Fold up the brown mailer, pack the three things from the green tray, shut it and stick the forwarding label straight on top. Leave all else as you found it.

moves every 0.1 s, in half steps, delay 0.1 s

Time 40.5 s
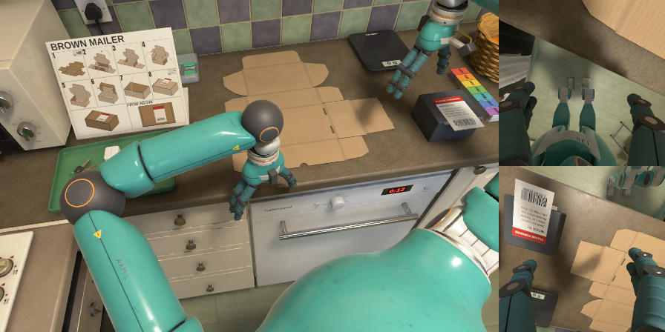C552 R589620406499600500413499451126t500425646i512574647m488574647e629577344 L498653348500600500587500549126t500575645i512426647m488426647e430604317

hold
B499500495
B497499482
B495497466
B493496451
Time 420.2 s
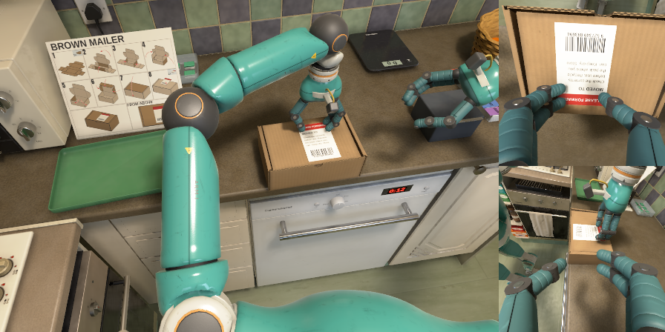C552 R577615376420559502487478597042t500470646i512529646m488529647e644577303 L529636391500600500401500485047t500532646i512469646m488467648e468588347

L423448487m500502499
L411458485
L409460487
L411460487
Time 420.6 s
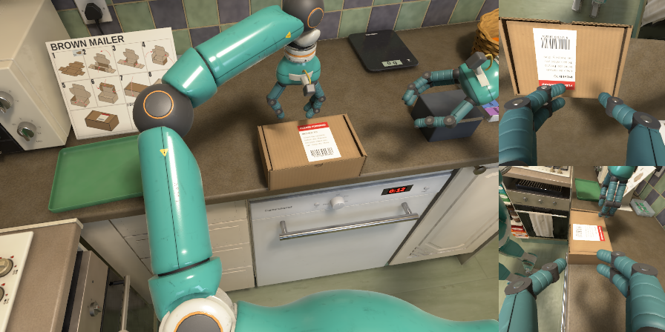C552 R577614376420559502487478597042t500470646i512529646m488529647e644577302 L512624388500600500401500485046t500532646i512469646m488468647e453584342

L413460485
L411460485
L415464487
L447478493
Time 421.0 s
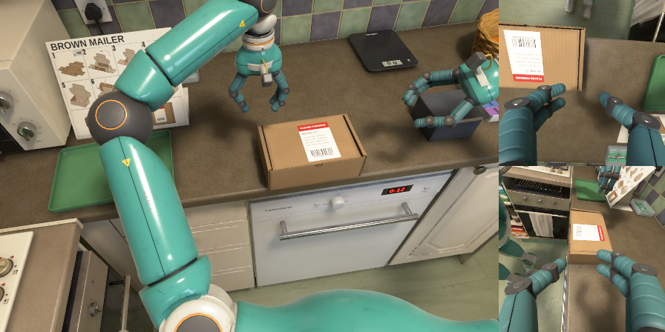C552 R577614376420559502487478597042t500470646i512529646m488529647e644577302 L492615385500600500401500485046t500532646i512469646m488468647e440582336

L484494499
hold
hold
hold
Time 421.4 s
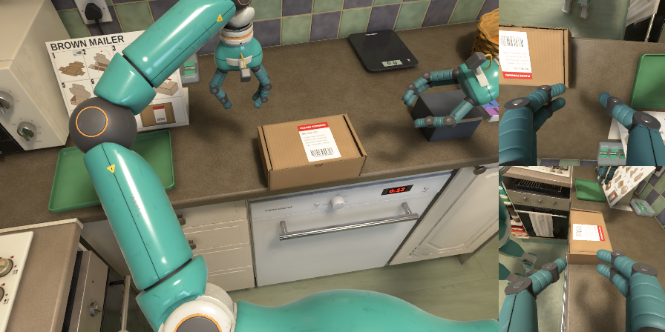C552 R577615376420559502487478597042t500470646i512529646m488529647e644577302 L488614385500600500401500485046t500532646i512469646m488468647e439582335

hold
hold
hold
hold
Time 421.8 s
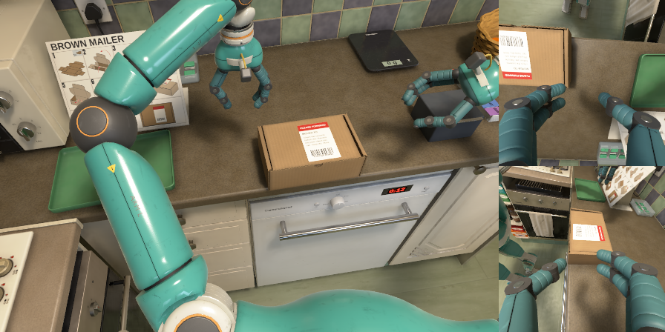C552 R577614376420559502487478597042t500470646i512529646m488529647e644577302 L488614385500600500401500485046t500532646i512469646m488468647e439582335

hold
hold
hold
hold
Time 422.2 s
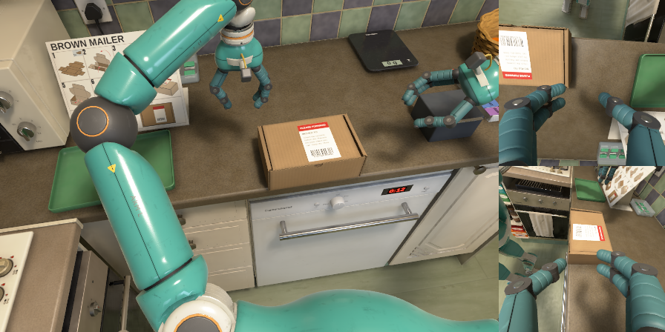C552 R577614376420559502487478597042t500470646i512529646m488529647e644577302 L488614385500600500401500485046t500532646i512469646m488468647e439582335

hold
hold
hold
hold
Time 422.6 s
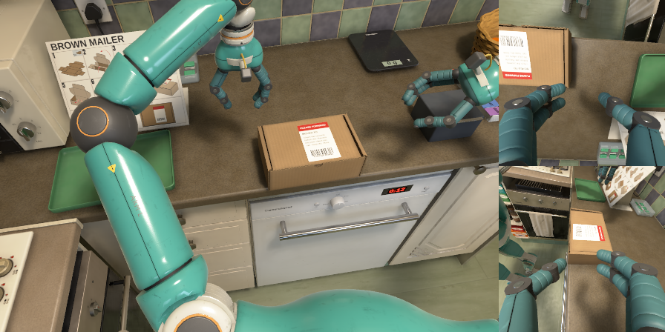C552 R577614376420559502487478597042t500470646i512529646m488529647e644577302 L488614385500600500401500485046t500532646i512469646m488468647e439582335

done
